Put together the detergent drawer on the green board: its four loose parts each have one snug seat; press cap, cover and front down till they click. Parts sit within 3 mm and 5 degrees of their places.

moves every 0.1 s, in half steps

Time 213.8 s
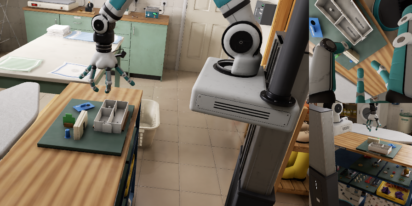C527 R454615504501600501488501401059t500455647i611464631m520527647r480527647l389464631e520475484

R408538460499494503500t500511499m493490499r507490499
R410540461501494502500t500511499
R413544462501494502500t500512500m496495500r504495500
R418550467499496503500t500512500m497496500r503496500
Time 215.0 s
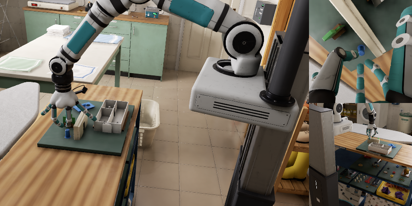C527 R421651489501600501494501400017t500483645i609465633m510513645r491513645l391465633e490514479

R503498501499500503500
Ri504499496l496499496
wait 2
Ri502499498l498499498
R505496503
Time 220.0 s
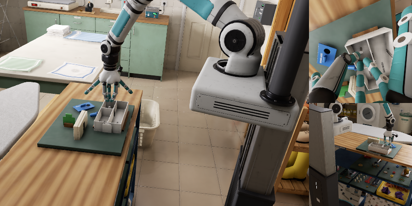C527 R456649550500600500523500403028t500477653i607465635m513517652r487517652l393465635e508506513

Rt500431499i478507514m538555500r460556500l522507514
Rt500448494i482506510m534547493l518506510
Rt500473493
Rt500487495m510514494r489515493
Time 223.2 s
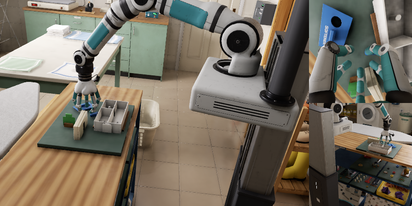C527 R432659535503600500524499403050t500464646i530490646m518525645r481525645l470490646e495524504

Rt500501500i503499500m502502501r498502501l497499500
R503498501i501500500m500500501r500501501l499500500
Rt500501501i504499501m502503501r498503501l496499501
Rt500501501m501502501r499502501
Ri502499501l498499501
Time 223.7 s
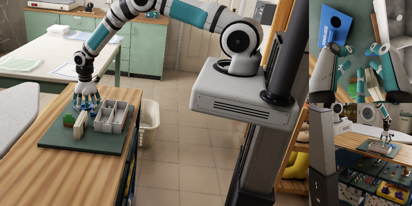C527 R431659535503600500524499403051t500466647i532490646m519527646r481527646l468490646e495524504

hold
R503498497
hold
R502498499
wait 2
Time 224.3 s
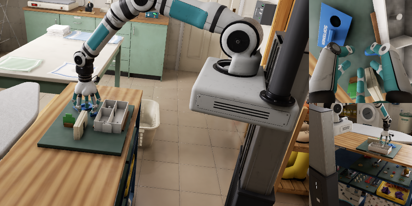C527 R431659535503600500524499403051t500466647i532490647m520527647r480527647l468490647e495524504

R503512501
R504526501
R504528501
R503518501
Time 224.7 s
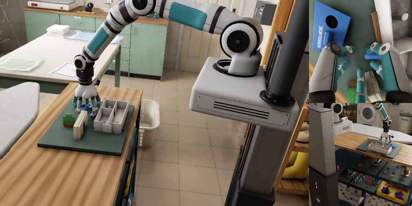C527 R432664535503600500524499403051t500466647i532489647m520527647r480527647l468490647e494528504

R503508501
hold
hold
Rt500502500i498501500m499498500r501498500l502501500
Rt500506500i495502500m497496500r503496500l505502500
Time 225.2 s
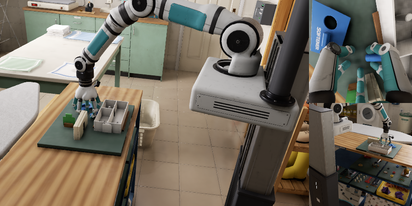C527 R432665535503600500524499403051t500466647i532490647m519527647r480527647l468490647e494529505

hold
Rt500506500i495502500m497496500r503496500l505502500
Rt500502500l503501500
Rt500510496i486504494m492488494r508488494l514504494
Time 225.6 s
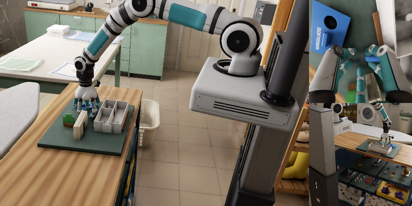C527 R432665535503600500524499403039t500473647i527492647m516523647r484523647l473492647e494529505

Rt500521489i471509483m482475483r518476483l529509483
Rt500528482i463512472m477468472r523469472l537512472
Rt500517489i474512481m486475481r514480483l523508483
Rt500487507i513503507m510508507r491513510l483495510
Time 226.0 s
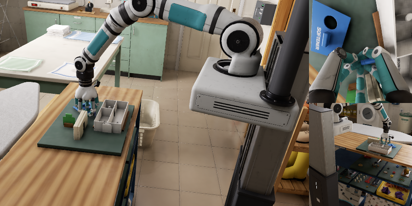C527 R432665535503600500524499403009t500488639i512489640m504515641r494508638l494497636e494529505

Ri516504508m515508508r492512509l481495511
Ri518504508m517508508r493512508
Ri513504504m512505504
Rm507502502
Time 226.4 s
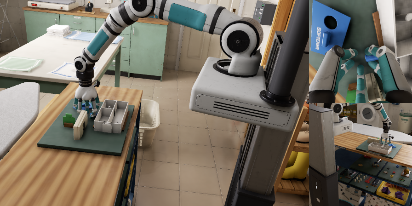C527 R432665535503600500524499403036t500475646i529492649m519523649r487519646l477493646e494529505

Ri500501499m500499499r499501500
Ri495499498m496497498l501500500
Ri493499497m494496497r499500500
Ri493499498m495496498l501500500
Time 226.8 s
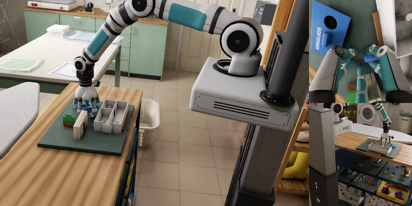C527 R432665535503600500524499403036t500475647i527492648m517522648r486520646l476492647e494529505

Ri495500498m496497498
Ri496501498
Rm498498499
hold
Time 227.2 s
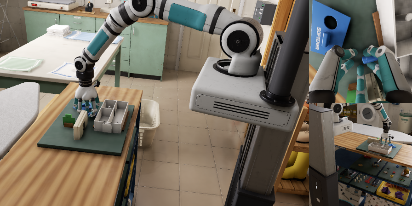C527 R432665535503600500524499403034t500475647i523491646m513521646r486520646l477492647e494529505

Ri498502500m500498499
hold
Ri499502500m501498500
Rm502498500
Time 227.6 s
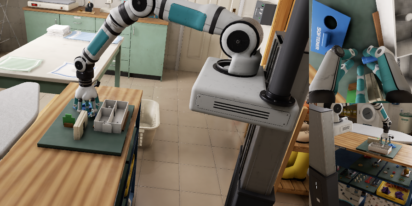C527 R432665535503600500524499403033t500475647i522491646m513520646r486520646l477492647e494529505

hold
Ri500503500m502498500
Rm502498500
R502478499500502500500m502498500
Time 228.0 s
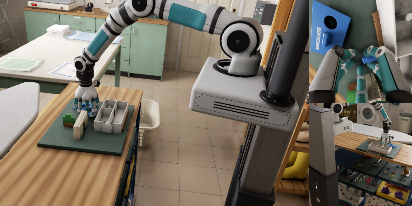C527 R432665535503600500524499403034t500475647i523492647m514520646r486520646l477492647e494529505

R501454497
R494426489502508499500i499503499
R488408474503516501500
R475416453506530505500
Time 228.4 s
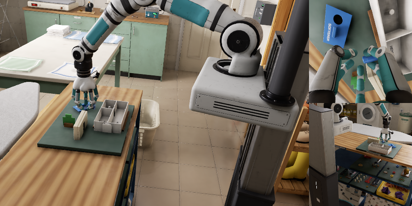C527 R430650533503600501517500401034t500475647i524492647m514520647r486520646l477492647e496517501

R463436436508544506500
R453464425506550506500m502497500
R451486419507554508500
R451496417507556510500m502497499
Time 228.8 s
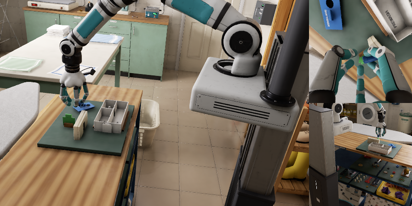C527 R420642517498600507480506402034t500475647i524492647m515521647r486520646l477492647e494511490

R451500417506556513500i498503498m501497499
R451514419506556513500
R455530424506552511500
R467554441503540510500
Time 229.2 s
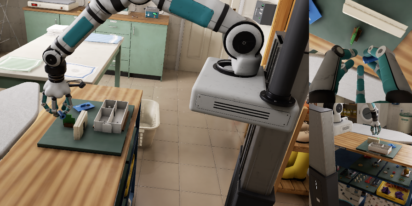C527 R409645499494599514442508419034t500475647i524492646m515521647r486520646l477492647e489517479

R478570463501528510500m500497499
R490568482500516506500i498503499
R498554492
R502530499m500496499
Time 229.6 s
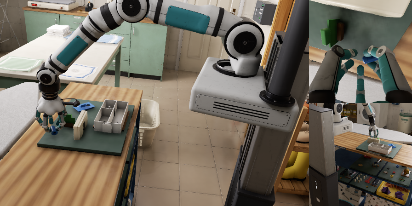C527 R405660493493599515431506428034t500475647i524492646m515521647r486520646l477492647e486529476

R504508501501500502500
hold
hold
Ri498503500
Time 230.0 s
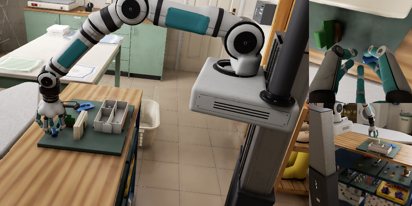C527 R405661493492598516431506428034t500475647i524492646m515520647r486520646l477492647e486530475

R501498502
R503500501
R503508501
R503514501
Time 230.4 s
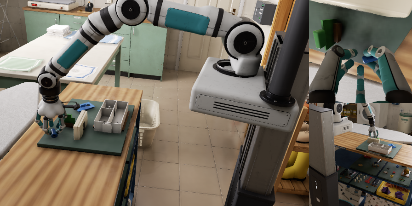C527 R405662493492598516431506428034t500475647i524492647m515520647r486520646l477492647e485531475

R503514501
R503510501t500498500i500503498m502499499r498502500l497499500
Rt500494500i504501498m505503499r496505500l494498500
Rt500491500i509500498m508507499r494508500l491497500
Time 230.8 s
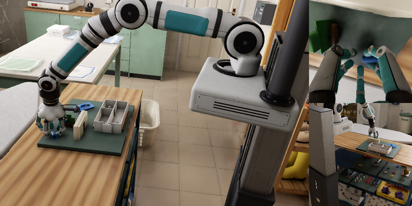C527 R405665493492598516431506428037t500473647i525492646m515521646r484521646l475492647e485533476

Rt500492500i510499499m508508499l492497500
Ri509498500m507508500
R503498501i504497501m501504501
Ri500498501m499501501l499500500
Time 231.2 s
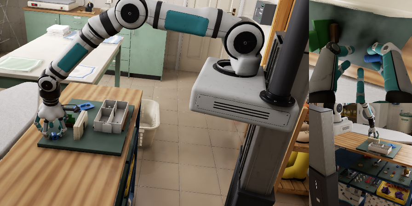C527 R405665493492598516431506428054t500465647i534491645m523528645r480528647l467489647e485533476

Ri499498501m498500501
R503494501i499498501m498501501
R503480501m498501501
R503466501500498500500
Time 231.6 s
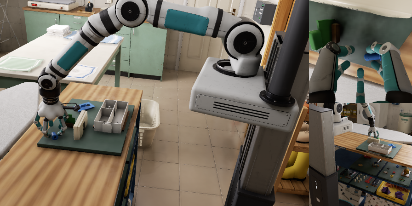C527 R405662493492598515431506428054t500465647i533489647m521529647r479528647l467489647e485532476

R503462501499492498500
R503470503499478496500i500501500
R500484506500454492500
R502498506498438488500
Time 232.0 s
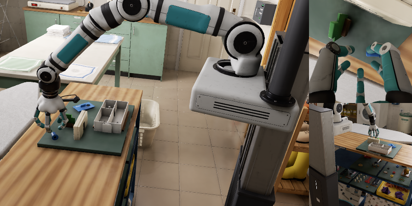C527 R405657493493599513452508413054t500465647i534489647m520529647r479528647l467489647e486527476

R502500506498434488500
R502500506499432490500
R500500506497430490500
R500500506497430490500
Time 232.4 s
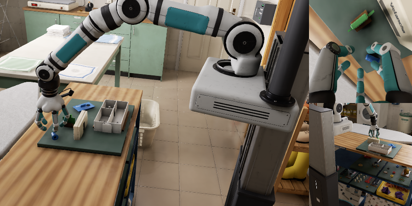C527 R405658494496600508503508400054t500465647i534489647m520529647r479528647l467489647e486530478

R502500506498432492500
R502500506496438495500
R501498504496452495500
R501498504499468496500
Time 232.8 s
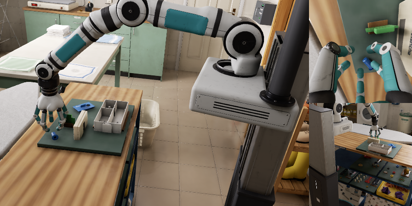C527 R404658495498600505544505410054t500465647i534489647m520529647r479528647l467489647e486532480

hold
hold
hold
R503506497501494502500
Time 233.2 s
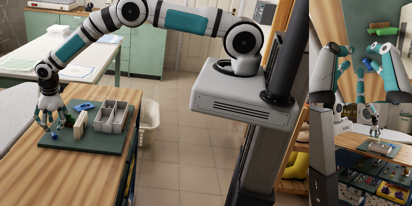C527 R404658495498600505547506412054t500465647i534489647m520529647r479528647l467489647e486533480

R502516493503490503500
R502522493
R503522497
R503518501
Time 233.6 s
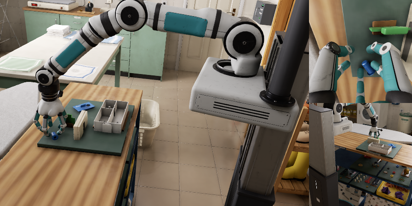C527 R404664494496600506550507414054t500465647i534489647m520529647r479528647l467489647e485536479

R501512504
R503506501
hold
R503498501t500502500i498500500m499498500r501499500l502501500
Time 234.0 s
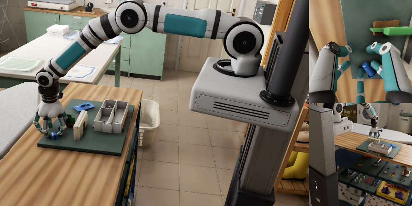C527 R404665494496600506550507414054t500465647i534489647m520529647r479528647l467489647e485538479

Rt500505500i495501500m497495500r503496500l505502500
Rt500505500i492502500r505493500
R503498501t500505500i495502500m497495500r503496500l505501500
Rt500505500i495502500m497495500r503496500l505501500
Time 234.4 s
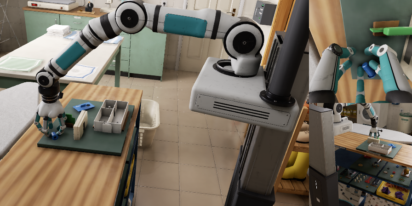C527 R404665494496600506550507414042t500471647i527491647m517524647r483523647l472491647e485538479

Rt500505500i496502500m497496500r502497500l505501500
Rt500509496i487504494m492489494r508489494l513504494
Rt500520489i472509483m482476483r518476483l528509483
Rt500525484i466511474m478471474r523470474l534511475
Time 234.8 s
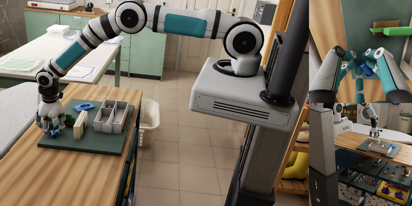C527 R404665494496600506550507414016t500486640i509497638m514510641r486509641l490496638e485538479

Rt500515491i479507485m482481483r519480483l521507486
Rt500487507i517495510m504511506r496511506l483496510
Ri517496510m505514508r496514507
Ri518496509m505516508r496516507
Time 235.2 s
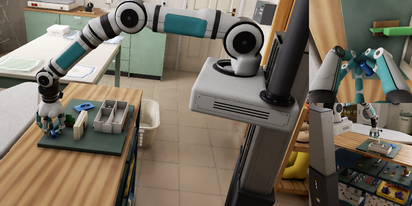C527 R404665494496600506550507414031t500477645i519494645m517517646r483517646l481494645e485538479

Ri509498504m501513505r499513505
Rt500499501i503499501m498503501r503504501l497499501
R504498501m497501500
R504494499503500501500m498499499r503499499
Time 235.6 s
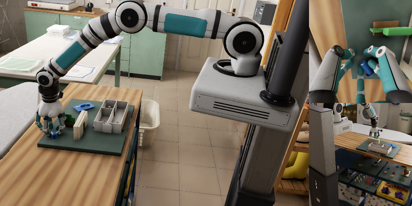C527 R404665494496600506550507414038t500475647i524493647m516523648r484523648l476493647e485537479

R504486499508500504500m498499499r503499498
R506480498518500509500r503498498
R508480498526500515500m498499498r502498498
R505482496529500518500m498498498r502498499
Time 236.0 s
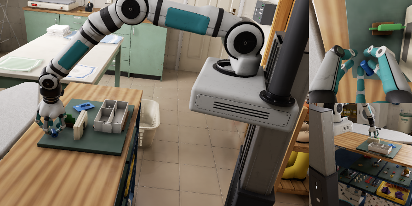C527 R405661494488597521549524416035t500475647i524492647m515522647r485521647l476492647e486530475

R505484494529500518500
R506486494530500516500
R507486496530500516500m497499499r502499499
R505486496531500518500
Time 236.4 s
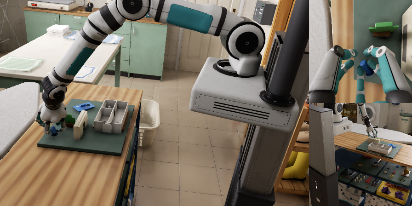C527 R405658493476588542545548424034t500475647i524492647m515521646r485520646l476492647e486525468

R506486494531500518500m497499500
R506488494529500518500r502499500
R505490494529500518500
R505492496531500518500
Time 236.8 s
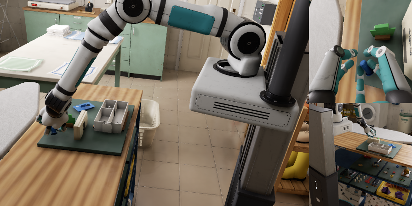C527 R406656492465572559537569438034t500475647i524492647m515520647r485520647l476492647e486526460

R507492496531500518500
R506492494529500518500
R506494494529500518500r503499499
R505496494531500518500
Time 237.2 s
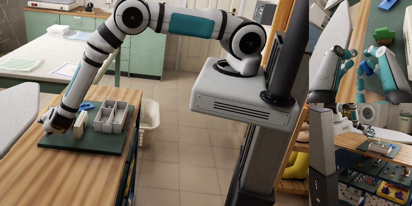C527 R406654491457552573526585455034t500475647i524492647m515520647r485520647l476492647e486532454

R506498494531500518500m497499499
R507498496528500516500
R507498496524500516500r503500499
R506498498514500510500
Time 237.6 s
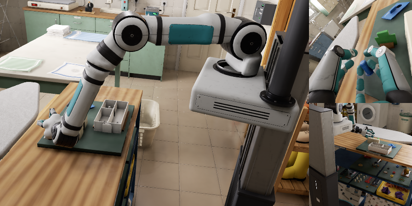C527 R407654490452532582516595472034t500475647i524492647m515520647r485520647l476492647e486543449

R504498501505500503500
hold
Rm497500499
hold
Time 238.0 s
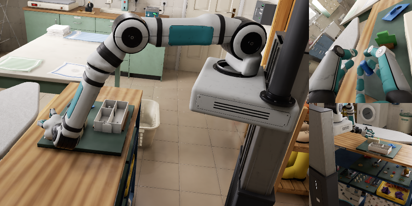C527 R407653490452531582516595473034t500475647i524492647m515520647r485520646l476492647e486544449

hold
R501498502
R501498504
hold
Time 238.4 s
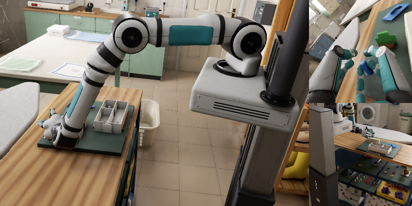C527 R407653490452531582516595473034t500475647i524492647m515520647r485520646l476492647e486545449

hold
hold
R503508501497500499500m496500499
R503516501493500498500
R503516503495500497500
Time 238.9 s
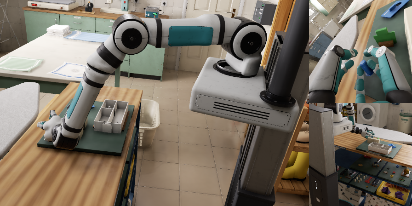C527 R407656490452534581517594471034t500475647i524492647m514520647r485520647l476492647e486545449

R503510503t500498500i501499500m498501499r502502500l498499500
R503506501t500495500i505498500m500504499r500505500l495498500
Rt500491500i508497500m503508499r497509500l492497500
Rt500492500i508497500m505510499r496510499l492497500
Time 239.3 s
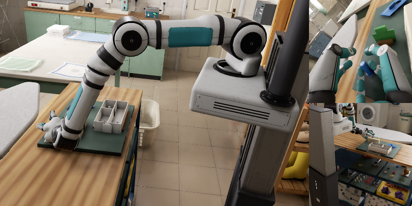C527 R407657490452534581517594471044t500469647i529491646m516525646r484525647l471491647e486547449

Ri506498500m505509499r495509499
Rm504504501r496503500l497499500
Rt500499500m502500501r498499501
Rm501498501
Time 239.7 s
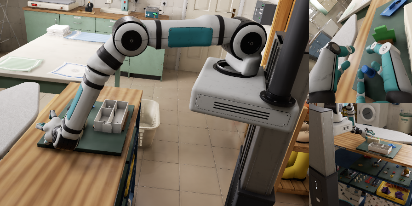C527 R407657490452534581517594471056t500465647i533489647m521530646r479530647l467489647e486547449

R503494501
R503480501
R503462501
R503452501497500499500
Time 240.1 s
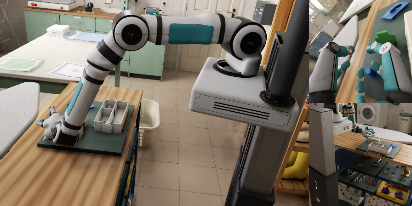C527 R407652490452534581517594471054t500465647i533489647m521529646r480529647l467489647e486543449

R503450501495500497500
R503460501485502492500
R503474501477502486500
R503484501471500482500
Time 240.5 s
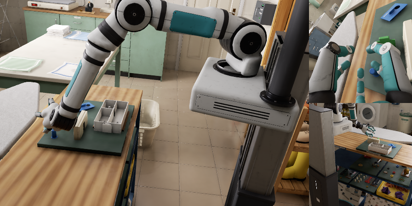C527 R407646490456548576524588459054t500465647i533489647m521529646r480529647l467489647e487529451

R504490501469500480500
R503492501467500483500
R503492501467500483500
R502490499469500482500
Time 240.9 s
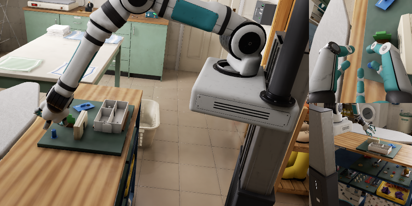C527 R407645489464570561536571439054t500465647i533489647m521529646r480529647l467489647e488518457

R504492501469502482500
R503492501469500480500
R501490502469500480500
R503492501467500483500
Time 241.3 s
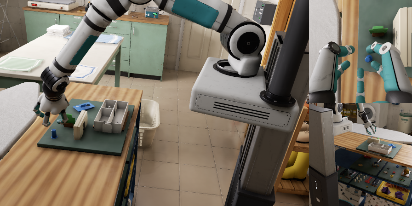C527 R407644489475587543544550425054t500465647i533489647m521529646r480529647l467489647e490513463

R503494501467500483500
R503494503469500482500
R505494503469500482500
R504494501469500480500
